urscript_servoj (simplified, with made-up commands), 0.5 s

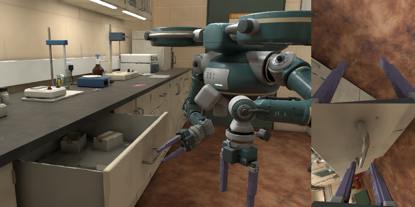R joints -3 25 -66 115 -63 -66 7, 318 -61 771, 95 6 -32, -32 26 -91, 32. L joints 43 63 -50 108 70 -92 37, 308 290 786, 0 0 -100, 0 100 0, 80. Torso joints 475. Camera 802 730 1152, -49 -85 -20, -87 50 1
right: servoj([-0.0610, 0.4387, -1.1470, 2.0044, -1.0926, -1.1481, 0.1215])
right: rq_move(154)
left: servoj([0.7430, 1.1069, -0.8722, 1.8874, 1.2295, -1.6076, 0.6488])
left: rq_move(0)
set_torso([0.475])

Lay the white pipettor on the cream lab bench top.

right: servoj([0.2289, 0.7862, -1.2723, 2.3203, -0.7086, -0.8651, -0.2758])
left: servoj([0.7446, 1.1058, -0.8719, 1.8870, 1.2294, -1.6091, 0.6491])
